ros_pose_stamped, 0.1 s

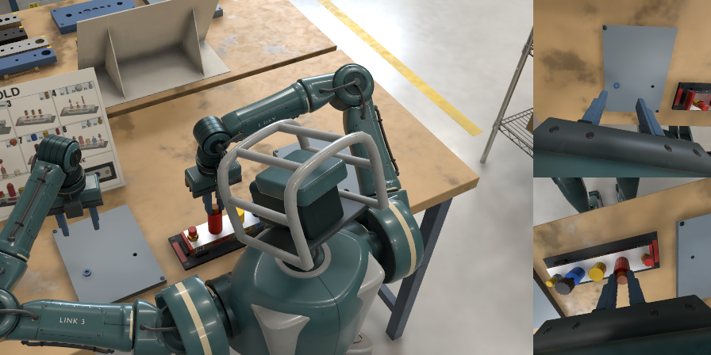R 324 35 118, 0 0 -100, 0 100 0, 18. L 378 314 145, 1 0 -100, -19 -98 0, 50. Base. Camera -505 400 1138, 60 -36 -72, -48 -87 3
right_pose: {position: {x: 0.3237, y: 0.0354, z: 0.1183}, orientation: {x: 0.001, y: 1.000, z: 0.001, w: 0.001}}
right_gripper: {position: 0.0179}
left_pose: {position: {x: 0.3782, y: 0.3141, z: 0.1455}, orientation: {x: 0.995, y: -0.098, z: 0.003, w: 0.001}}
left_gripper: {position: 0.0505}
base: {forward: 0.0000, left: 0.0000, turn_left: 0.000}

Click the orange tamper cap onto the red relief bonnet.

right_pose: {position: {x: 0.3229, y: 0.0349, z: 0.1193}, orientation: {x: 0.001, y: 1.000, z: -0.001, w: -0.002}}
right_gripper: {position: 0.0319}
left_pose: {position: {x: 0.3778, y: 0.3139, z: 0.1455}, orientation: {x: 0.995, y: -0.098, z: 0.003, w: 0.001}}
base: {forward: -0.0002, left: -0.0001, turn_left: 0.000}
